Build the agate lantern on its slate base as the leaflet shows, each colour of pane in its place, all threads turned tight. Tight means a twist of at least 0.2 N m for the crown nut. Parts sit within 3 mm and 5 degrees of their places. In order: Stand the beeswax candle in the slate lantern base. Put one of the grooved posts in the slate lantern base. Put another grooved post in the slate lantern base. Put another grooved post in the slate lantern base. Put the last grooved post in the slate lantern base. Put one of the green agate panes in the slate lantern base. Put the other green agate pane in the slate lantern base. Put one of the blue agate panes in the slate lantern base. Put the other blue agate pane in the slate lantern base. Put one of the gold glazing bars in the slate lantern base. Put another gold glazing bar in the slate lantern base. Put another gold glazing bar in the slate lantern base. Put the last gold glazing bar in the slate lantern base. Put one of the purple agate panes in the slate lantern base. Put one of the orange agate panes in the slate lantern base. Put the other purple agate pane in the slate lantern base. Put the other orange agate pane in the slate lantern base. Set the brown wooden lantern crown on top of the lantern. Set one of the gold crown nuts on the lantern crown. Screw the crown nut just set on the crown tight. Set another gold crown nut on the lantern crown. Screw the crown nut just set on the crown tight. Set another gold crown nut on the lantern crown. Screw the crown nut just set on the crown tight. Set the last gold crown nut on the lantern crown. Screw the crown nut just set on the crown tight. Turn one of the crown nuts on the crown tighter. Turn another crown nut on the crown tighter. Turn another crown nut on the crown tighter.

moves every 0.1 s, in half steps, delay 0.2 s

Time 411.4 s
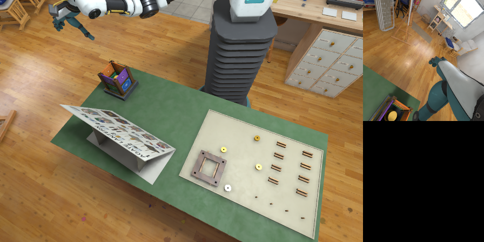C562 R386619410497600500406497535096t515464606i521629607m504630608r487631604l469625583e456613455

B513492575
B514492578
B514492577
B513493574
B512493570
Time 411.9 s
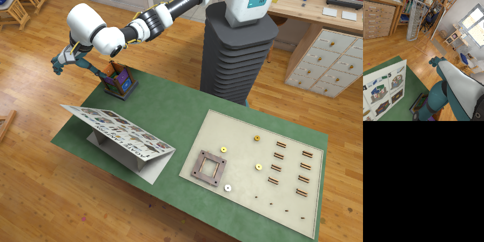C562 R410619353497600499400497508096t515464606i521629607m504630608r487631604l469625583e465613415

B511493564
B510494558
B509495548
B507496536
B504497525
